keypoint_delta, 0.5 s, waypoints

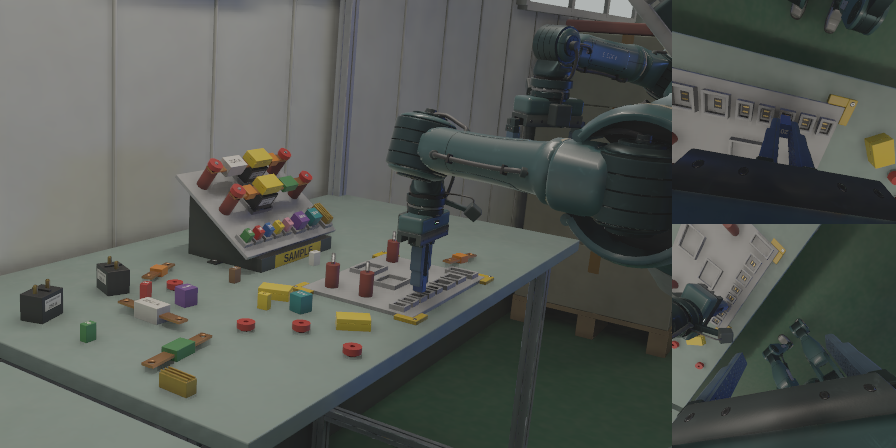R 366 218 1388, 0 100 0, 94 0 35, 110. L 178 431 1396, 1 100 0, -54 0 -84, 13. Base. Camera 480, 2 24 97, 100 -7 0

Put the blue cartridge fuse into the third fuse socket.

R500500500 L499503499505499509492499488
